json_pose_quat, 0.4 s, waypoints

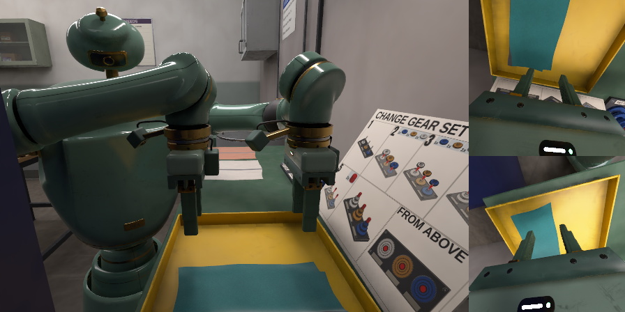R 533 16 116, 0 0 -100, -83 55 0, 50. L 634 169 116, 0 1 -100, -83 55 1, 50. Base. Camera 881 -146 322, -79 56 -26, 58 81 -1
{"right": {"position": [0.533, 0.016, 0.116], "rotation": [0.001, -0.472, 0.882, -0.001], "gripper": 0.050}, "left": {"position": [0.634, 0.169, 0.116], "rotation": [0.000, -0.473, 0.881, 0.005], "gripper": 0.050}, "base": [0.000, 0.000, 0.000]}

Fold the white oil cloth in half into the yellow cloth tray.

{"right": {"position": [0.532, 0.017, 0.117], "rotation": [0.001, -0.472, 0.882, -0.002]}, "left": {"position": [0.633, 0.170, 0.117], "rotation": [0.001, -0.473, 0.881, 0.004]}, "base": [-0.079, 0.045, 0.002]}
